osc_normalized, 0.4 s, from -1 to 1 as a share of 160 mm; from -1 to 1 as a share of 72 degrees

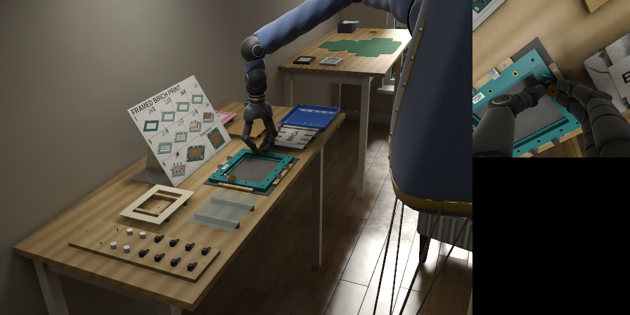R 607 -544 44, -1 1 -100, -76 -65 0, 18, tips 0 -21 176, 15 19 178, -15 20 178. Base. Camera 228 1042 773, 26 -87 -43, -96 -26 -6

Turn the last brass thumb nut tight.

[0.003, 0.002, 0.063, 0.000, 0.000, 0.000, 0.75, 0.000, 0.000, 0.000, 0.000, 0.000, 0.000, 0.000, -0.007, 0.000, 0.000, 0.000, 0.000]
